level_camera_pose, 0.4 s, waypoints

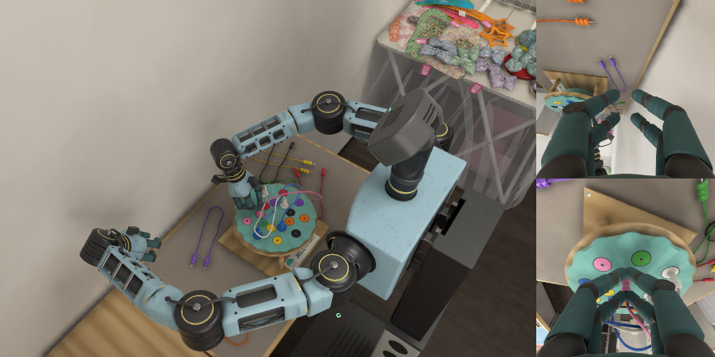R -40 1207 837, 33 94 -10, 29 0 96, 0, tips 19 -4 132, 19 6 133, -19 6 132, -19 -6 132. L -313 1137 660, 26 82 51, -89 0 45, 14, tips 19 15 131, 19 -15 131, -19 -15 131, -19 15 131. Base. Camera 1360, 0 79 61, 100 0 0
R490802459533594490529500596000t500500500i500500500m500500500r500500500 L422784415526582551411500545014t500500500i500500500m500500500r500500500 B500500500

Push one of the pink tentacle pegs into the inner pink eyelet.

Rt500508497i500486494m500488495r500511495 L421785415526582551411501545014i500501500
